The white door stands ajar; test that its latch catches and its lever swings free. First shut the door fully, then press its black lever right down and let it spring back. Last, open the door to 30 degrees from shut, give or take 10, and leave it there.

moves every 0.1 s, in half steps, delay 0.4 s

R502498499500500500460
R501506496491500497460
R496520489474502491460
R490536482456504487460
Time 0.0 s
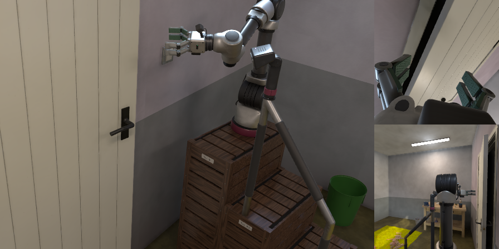C528 R496627652400507507495518402112

R485548478444506482460
R482554476438510477475
R483554478436512478500
R483554478436516478500
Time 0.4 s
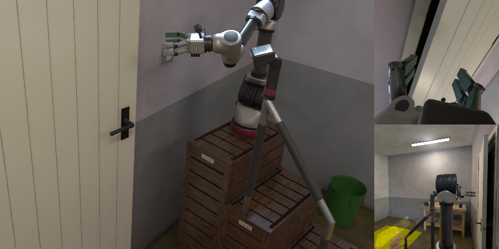C528 R495630651401511507494509401094

R481554479438518477500
R479554479440520477500
R479554481442524474500
R479554481442526474500
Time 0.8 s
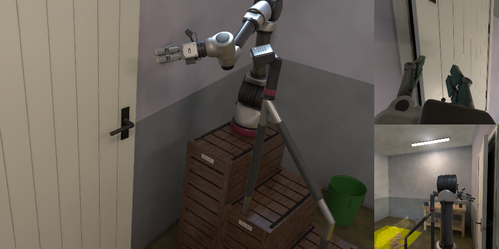C528 R491641646404528504486466407062

R478554482444528476500
R476554484446532475500
R476552484448534474500
R475552487450538474500
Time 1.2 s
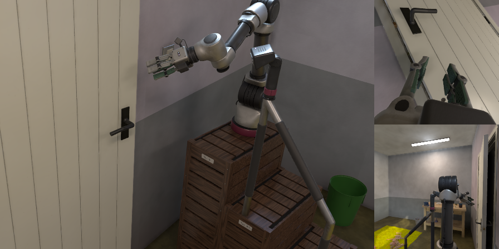C528 R485656642413549501460430440048

R475554487450540474500
R475554487452542475500
R473552488456542474500
R472552490458544473500
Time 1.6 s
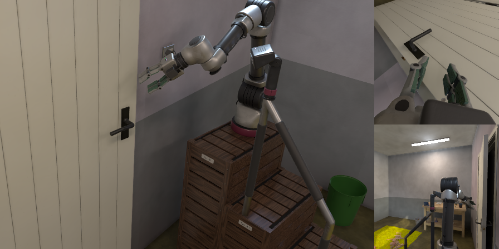C528 R479668638424564499436424484048

R470552491460548473500
R472548492466546473500
R477540493472540477500
R484528495480530483500
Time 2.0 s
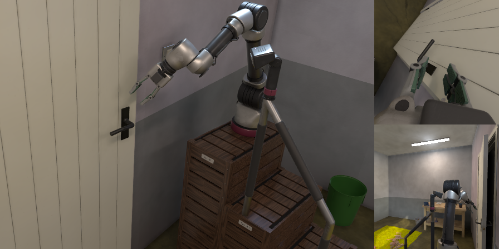C528 R472681635437578496425441532048

R491518497488520489500
R496508499494510494500
hold
hold
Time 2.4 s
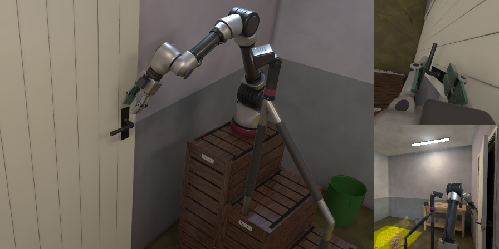C528 R466691634451587494433467567048

hold
hold
hold
R506492500
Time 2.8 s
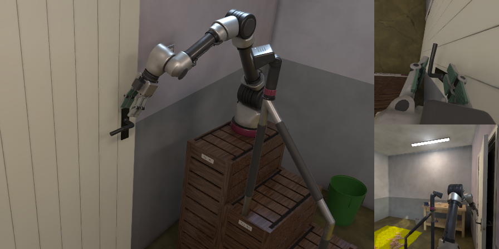C528 R465693634454589493437473573048

hold
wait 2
R491496511498504501500
R479496521498506501500
R475496527500502500500
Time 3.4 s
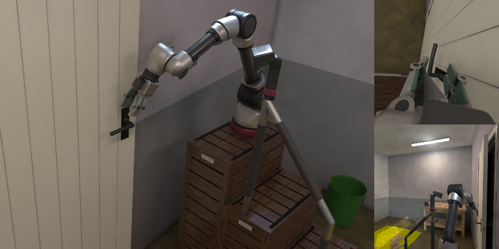C528 R465693634454589493437473572048

R474496529501496502500
R471496534501492502500
R464494539500490500500
R455496544500490500500
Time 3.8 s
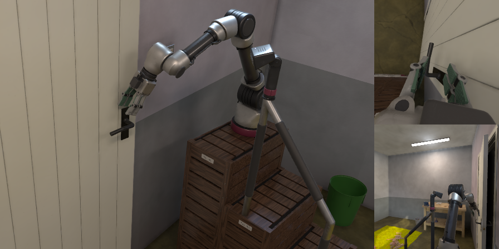C528 R462693636454589494438473574048

R455496544501490502500
R460496540501492502500
R465496534500492500500
R470496526500494500500
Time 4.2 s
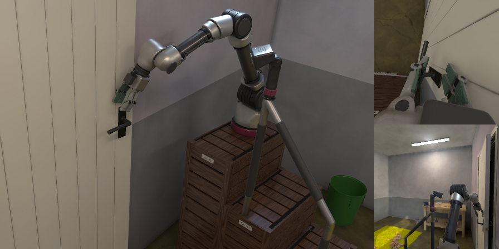C528 R454693644455589491434473570047

R477496520501494502500
R483496518501496502500
R479498519501496502500
R478498517
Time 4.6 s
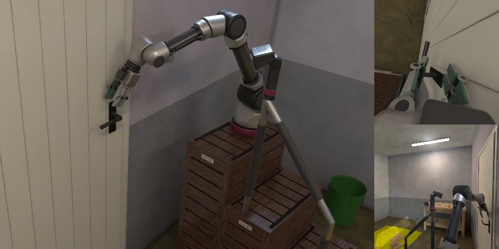C528 R445693652455589488429473565048

R483498514500498500500
R492496509
hold
hold
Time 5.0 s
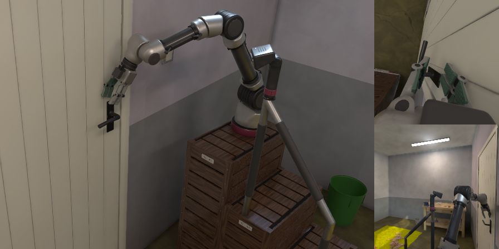C528 R441693655455588487427473563044

R495508472496498499500
R494522441491498497500
R500546439488496495500
R505562456484496497500
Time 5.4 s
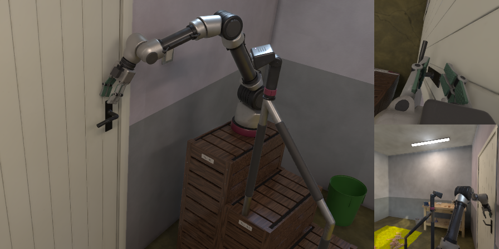C528 R440693656455588487427473563043

R501574470482496495500
R493576477484496497500
R488564483489498497500
R492548488
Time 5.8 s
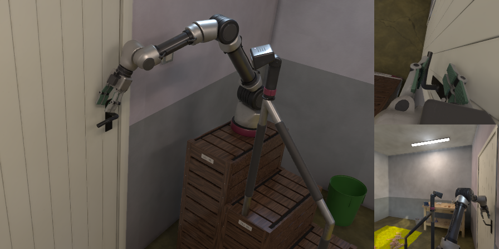C528 R439700646458588480426479563047

R496524495
R501504497498498501500
hold
R503496501500500500460
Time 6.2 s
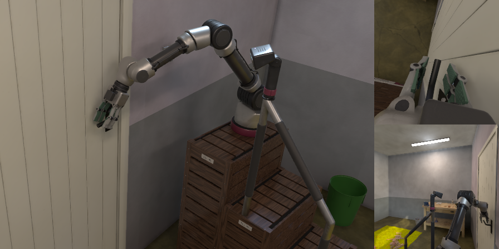C528 R436716641460587471424487563048

R503498501500500500460
R504496501500500500460
hold
R504496499500500500460
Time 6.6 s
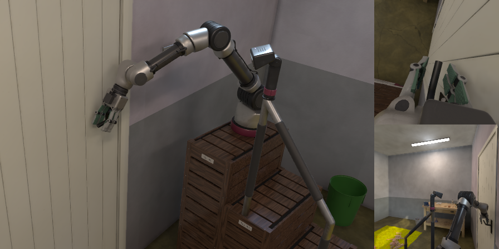C528 R436718641461587470423487563048

R502498499500500500473
hold
hold
hold
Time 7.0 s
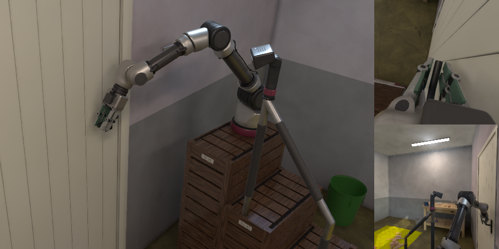C528 R436718641461587470423487563016

R503496497
R507496496500502500500
hold
R505496496
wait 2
R503512501513500489500
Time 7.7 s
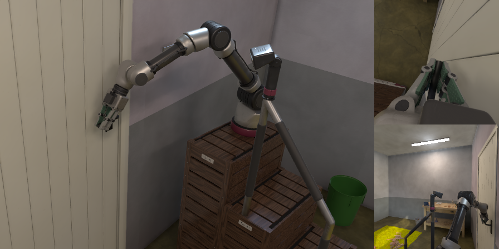C528 R437718640461587470424487564015

R500526506529498480500
R504544511543498470500
R507550517548498466500
R513550521547498469500
R514546525542498472500
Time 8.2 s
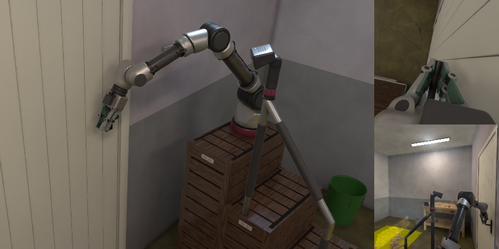C528 R437719640465591477423487563015

R515538527535498477500
R514530525528500481500
R511522522517500488500
R511520522512500492500
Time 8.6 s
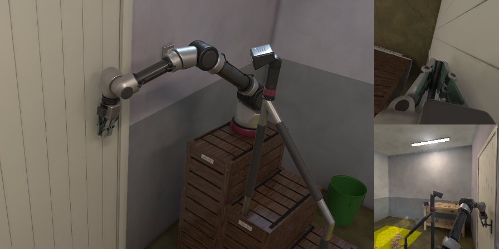C528 R438729643488599510419485557015

R511522522
R511522522510502493500
hold
hold
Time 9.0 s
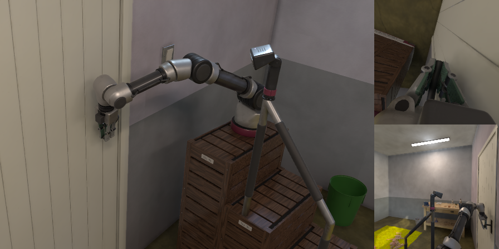C528 R440732646497597524418485554015

R506508511501502497538
R499498503494502502500
R498494501
R499496503
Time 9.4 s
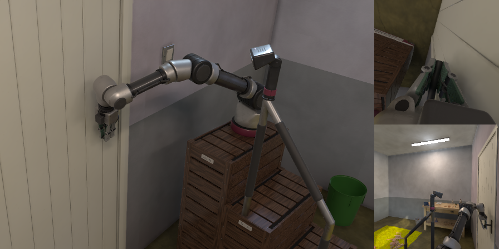C528 R440732646497597525417484554015

R501500502501500497500
hold
hold
hold
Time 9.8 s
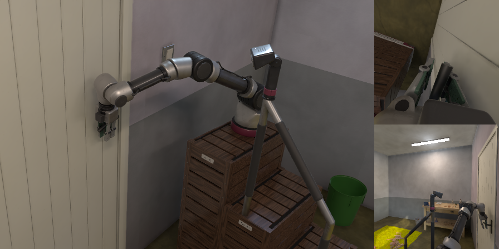C528 R439731646496598521418484555022

R499484490483500512500
R494470481466502525500
R494452481452502534500
R494448481446500536480
R496448487450500535500
